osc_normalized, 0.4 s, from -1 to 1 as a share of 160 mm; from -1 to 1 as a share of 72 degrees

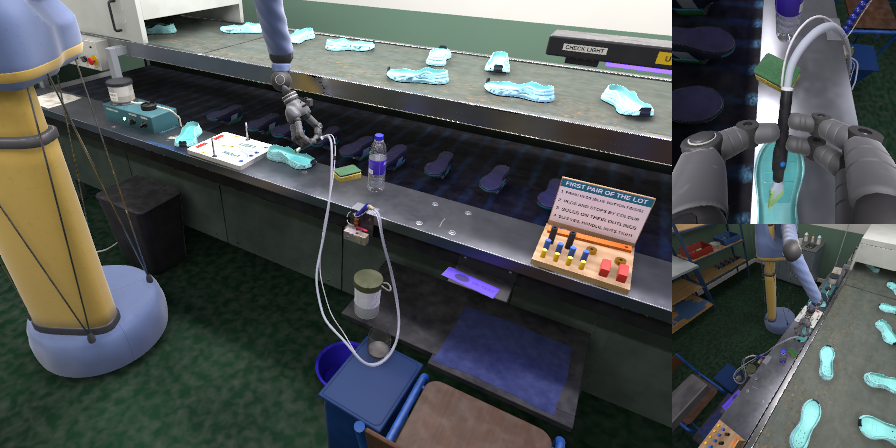R 204 -959 861, -31 -48 -82, -84 54 0, 6, tips 0 -16 157, 15 13 159, -15 13 159. Base. Camera -1419 -1101 1562, 83 3 -55, 4 -100 1

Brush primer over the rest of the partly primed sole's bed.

[-0.001, 0.003, -0.004, -0.001, 0.006, 0.001, 1.00, 0.000, 0.000, 0.000, 0.000, 0.000, 0.000, 0.000, 0.000, 0.000, 0.000, 0.000, 0.001]
